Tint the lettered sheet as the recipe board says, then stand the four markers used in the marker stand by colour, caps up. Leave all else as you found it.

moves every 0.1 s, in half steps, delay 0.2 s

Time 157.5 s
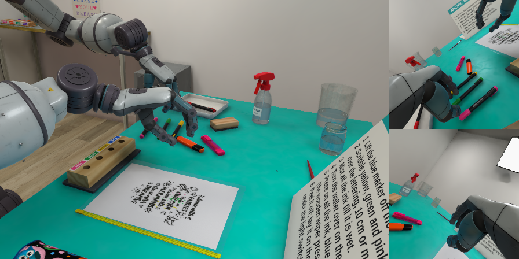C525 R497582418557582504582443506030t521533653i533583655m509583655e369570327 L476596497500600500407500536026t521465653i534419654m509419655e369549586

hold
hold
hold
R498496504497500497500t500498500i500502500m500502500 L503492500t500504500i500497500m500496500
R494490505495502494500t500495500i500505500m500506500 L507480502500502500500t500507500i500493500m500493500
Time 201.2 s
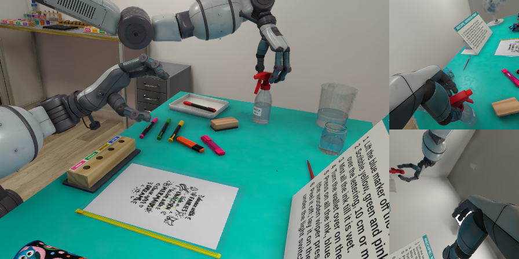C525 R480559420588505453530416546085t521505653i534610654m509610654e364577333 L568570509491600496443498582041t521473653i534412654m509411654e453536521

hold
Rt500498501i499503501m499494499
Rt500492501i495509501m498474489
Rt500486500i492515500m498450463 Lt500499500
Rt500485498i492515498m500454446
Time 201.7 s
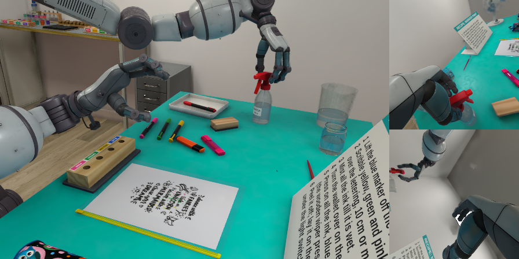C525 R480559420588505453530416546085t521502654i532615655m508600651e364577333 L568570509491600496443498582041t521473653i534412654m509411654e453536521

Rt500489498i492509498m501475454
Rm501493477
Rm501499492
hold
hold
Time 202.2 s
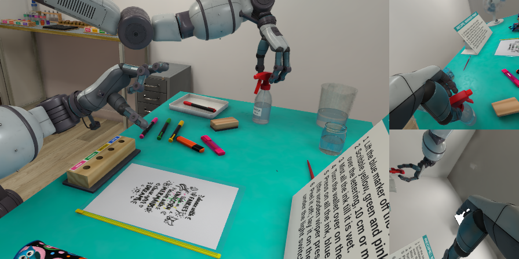C525 R480559420588505453530416546085t521486652i521629653m508554595e364577333 L568570509491600496443498582040t521472653i534412654m509411654e453536521

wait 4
R499502496503498503500t500508501i500490502 L500490500
R499504490504494507500t500511501i500487502 L500476500
R499504480505490512500t500513501i500486501 L500454500
R499506472507486518500t500511500i500489500 L497436497
R497510463509484523500t500511500i500489500 L487428490500496500500
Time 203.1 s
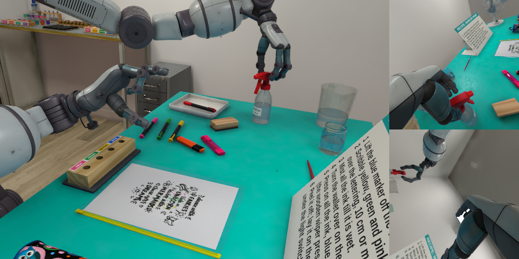C525 R480560418590511457532417545068t522497653i521616654m509554593e362576330 L568565509491600496443498582040t521472653i534412654m509411654e454535521

R496512459511480528500t500511500i500489497e477460430 L472432482503494500500e492522497
R498512457512478529500t500509498i501489491e479452423 L450452472502488499500
R499510456513478528500t501510492i502490486e480446425 L432470461502484499500
R499512456513478528500t502511484i503491484 L417490452503480497500
R499510456512478529500t502510483i502492490 L411498448503480497500
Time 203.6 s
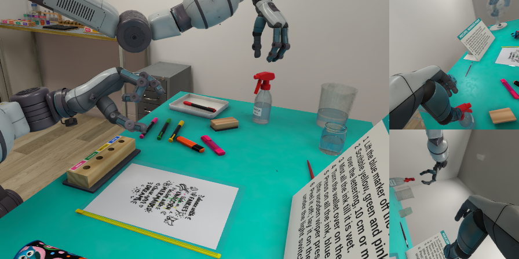C525 R479564409590536475543421544042t522514651i523597645m509554593e356566312 L558550503493600497436498577040t521472653i534412654m509411654e449544521

R499512456512478529500t501507488i502491495 L405504444503478497500
R501512455512478529500t500507495i501490500 L405502444502478499500
R501514455512478529500t500509498i501489500 L405502444502478499500
R502514456512478529500t500509499i500495500e493416440 L408502447503478500500e441552511
R502514456508478530500t500506500i500495500e502408443 L417502452503480500500e447540519
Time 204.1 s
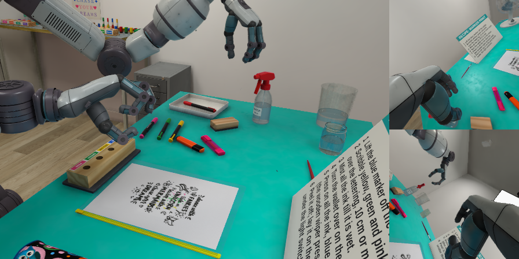C525 R479568398581559497554429545020t524528634i526582636m509554593e351549295 L534549489498600498422500563040t521472653i534412654m509411654e432566519

R503512458503478531500t500506500e511400448 L431502462502484499500e458526525
R503514458500478531500t500497500i500498499e521390453 L451504471500490500500e471514525
R506514458498480531500t501502498i501494497m500500497e528384463 L470502483501494502500e482502526
R504512462493482529500t500499500i500500499m499500500e533384471 L488502492e495498515
R502512469494482526500t500503500i500501501m500500501e541384481
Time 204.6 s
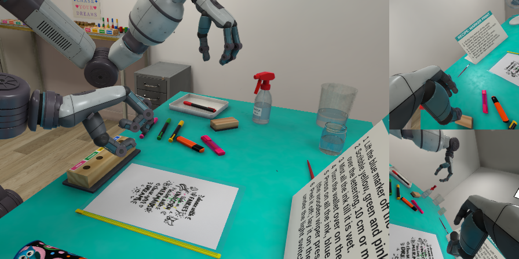C525 R479572388562578512561443554011t524534633i527576634m509554592e353524283 L518549480500600500415500552040t521472653i534412654m509411654e422572525

R502512472494482524500t500504501
R504510471493484522500t500504499i500497499m500500499
R504512473493484522500t500500501i500501500m500500499
R504512473494484524500t500499500i500501500m500500501
R504510471494484524500t500501501m500500501
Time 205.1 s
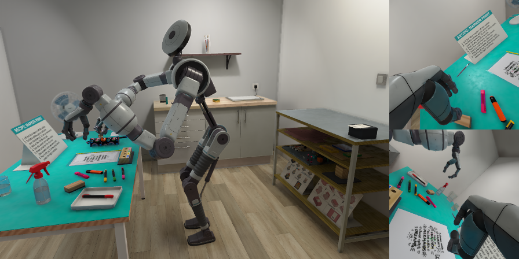C516 R330624668473590465481460410007t524538633i527576635m508554592e378543812 L346598563501600500600499498040t521472653i534412654m509411654e451620571

R480510524519484482500t500502500
R480520526521484482500
R479532528523482484500
R481552528523482484500e466422378
R482572524522484486500e470478404
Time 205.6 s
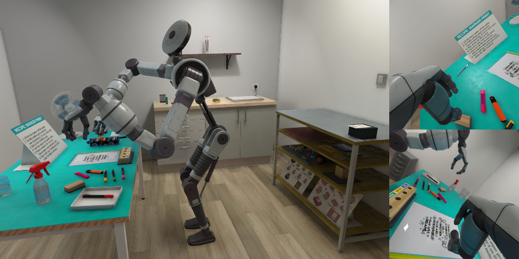C516 R325630676491597478490477403006t524539633i527577635m508554593e368510791 L347598562501600500600499498040t521472653i534412654m509411654e451620571

R487584521521486490500e474524434
R489582516517488493500e477544451
R496568513513490496500e484540466
R495538505508494499500e490526477
R498518502504498499500e496510487
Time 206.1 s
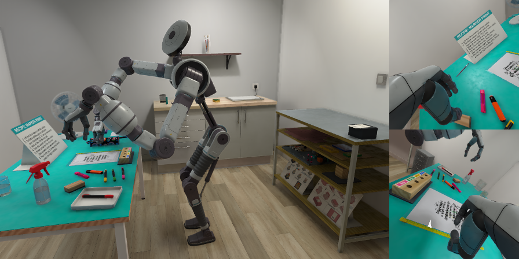C516 R323648681500600490499490400006t524539633i527577635m508554593e362514775 L346598563501600500600499498040t521472653i534412654m509411654e451620571

Re497508494
hold
hold
R500502498
R499510496500498500500
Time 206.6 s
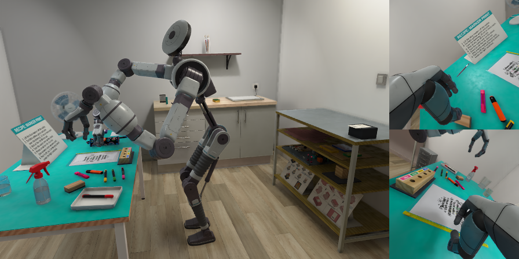C516 R323650681500600492500492400006t524539633i527577635m508554593e361515773 L346598562501600500600499498040t521472653i534412654m509411654e451620571

R501522496500496500500e495528497
R501534496500494500500e496542503 L500500500
R501542496e497550505
R501538496500498500500e496546503
R500528500e499534506
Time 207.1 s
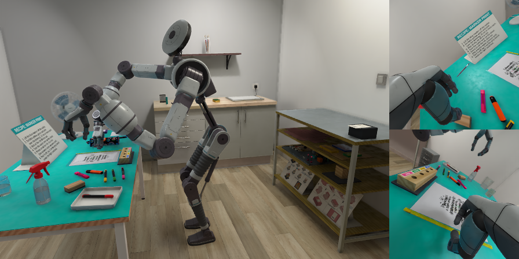C516 R323657680501600492503492400006t524539633i527577635m508554593e360523773 L346597562501600500600499498040t521472653i534412654m509411654e452619571

R500516500
R500508500
hold
R500508500i500500501
Rt500499501
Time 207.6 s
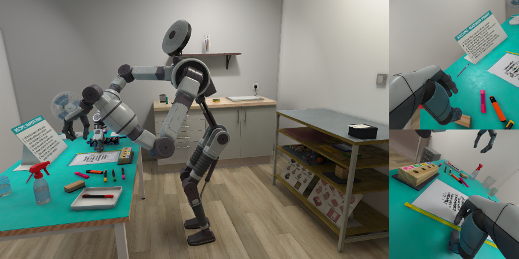C516 R323660680501600492504492400006t524540633i527577635m508554593e360527774 L347597563501600500600499498040t521472653i534412654m509411654e452620571

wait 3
R500508500t500502501
R501510496t500504501
R501510494
R501508494t500503501
R501508496t500502501
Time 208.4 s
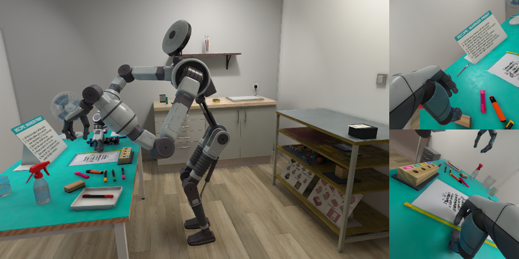C516 R323661679501600492504492400002t524543632i527576635m508554593e360527773 L347597563501600500600499498040t521472653i534412654m509411654e451620571

hold
Rt500502501
Rt500502501
Rt500502501
Rt500502501
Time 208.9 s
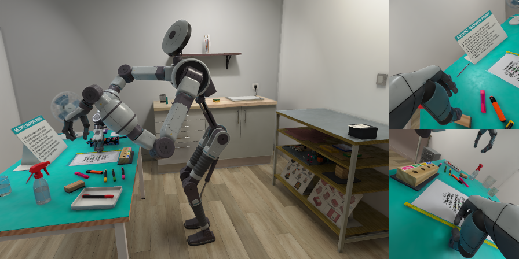C516 R323661678501600492504492400000t524546632i527576635m508554593e360527773 L347597563501600500600499498040t521472653i534412654m509411654e451620571

Rt500502501
Rt500502501
Rt500502501
Rt500502501
Rt500502501
Rt500502501
R500502500t500498500i499500500
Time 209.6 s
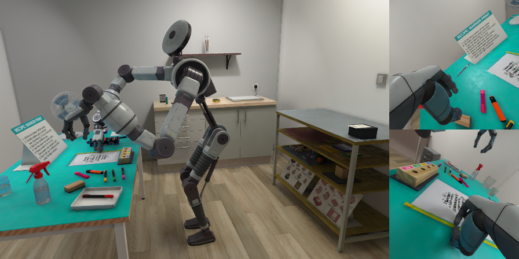C516 R323661678501600492504492400000t524551633i527576635m508554593e360527773 L347597563501600500600499498040t521472653i534412654m509411654e451620571

R500494500t500501499i500497499m500500498
R500492500t501504497i501493497m500499496
R500492500t501507497i501492497
Rm500500496
Rm500500496
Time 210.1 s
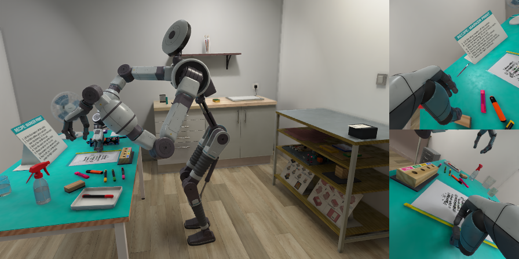C516 R323659678501600492504492400000t524553631i527572633m508554590e360526773 L346597562501600500600499498040t521472653i534412654m509411654e451620571

Rt501506497i501495499m500500496
hold
Rt500503498i500498499m500500499
Rt500500499i500501500m500500502
hold
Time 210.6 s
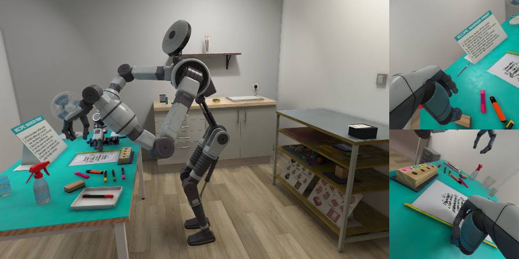C516 R323659678501600492504492400000t524553633i528570633m509554585e360526773 L346597562501600500600499498040t521472653i534412654m509411654e451620571

Rt500499500i500502500
Rt500494501i499504501m500500502
Rt500488501i499508501m500501504
Rt500489501m500501504
Ri499503501m500501504
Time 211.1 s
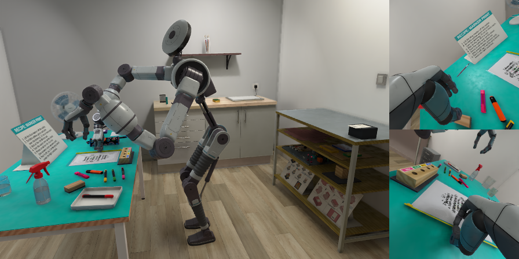C516 R323659678501600492504492400000t524549633i527574634m509554588e360526773 L346597562501600500600499498040t521472653i534412654m509411654e451620571

Rt500497500m500500502
Ri500498501
hold
R500502500
R500506500
R500514500
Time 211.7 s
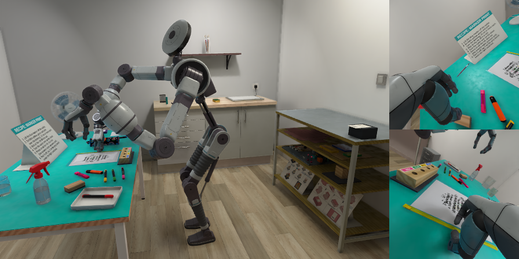C516 R323659678501600492504492400006t524539633i526578636m509554592e360526773 L346597562501600500600499498040t521472653i534412654m509411654e451620571

R500514500
Rm500500501
Rt500499501
hold
Rt500499502
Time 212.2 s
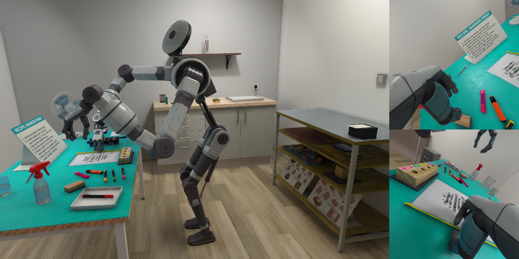C516 R323660678501600492504492400006t524540632i526577635m509554593e360527773 L347597563501600500600499498040t521472653i534412654m509411654e452620571

hold
Rt500500501i500498500
R500510498t500504501i500495500
R501508496
R501508494i500496501
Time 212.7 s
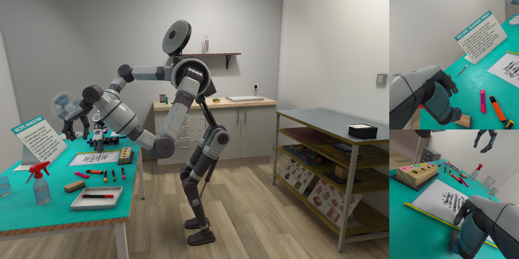C516 R323660678501600492504492400005t524540632i526576635m509554593e360527773 L347597563501600500600499498040t521472653i534412654m509411654e451620571

R501508494t500502501i500496501
Rt500498501i500496501
Rt500497501i500496501
Ri500496501
Ri500496501
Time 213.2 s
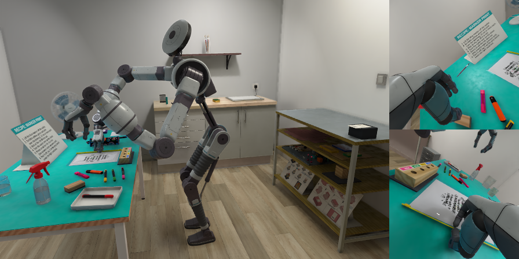C516 R323660677501600492503492400000t524544633i527569635m509554593e360527772 L347597562501600500600499498040t521472653i534412654m509411654e452620571

Ri500496500
Ri500497500
Rt500504499m500500499
Rt501507498i501496498m500499496
Rt501510497i501494497
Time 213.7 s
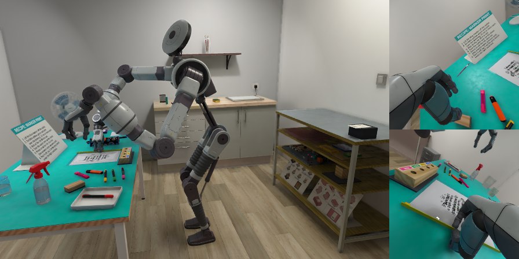C516 R323661677501600492503492400000t524543632i528563634m509554593e360527772 L347597562501600500600499498040t521472653i534412654m509411654e451620571

Rm500500496
Rm500500496
Ri501493497m500500496
Rm500500496
Rm500500496
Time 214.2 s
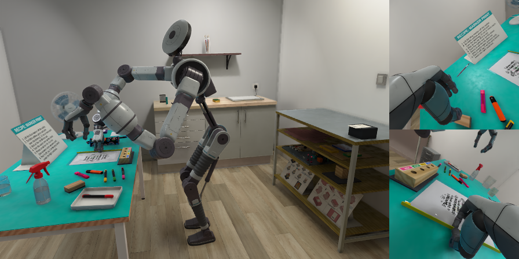C516 R323661677501600492503492400000t524545632i528563634m509554587e360527772 L347597563501600500600499498040t521472653i534412654m509411654e451620571

R500506500
R500502500t501508497m500500496
R500498500
R500492500
R500486500t502509497m500502498
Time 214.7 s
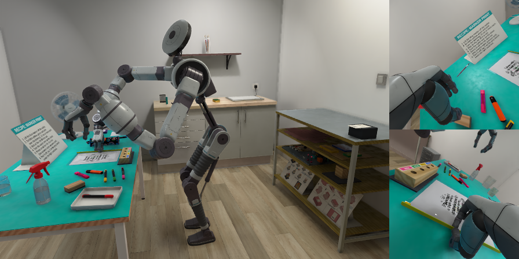C516 R323660677501600492503492400000t524545632i528563635m509554581e360527772 L346598562501600500600499498040t521472653i534412654m509411654e451620571

R500480500
R500474500
R500470500
R498466500i502492495
R500468500
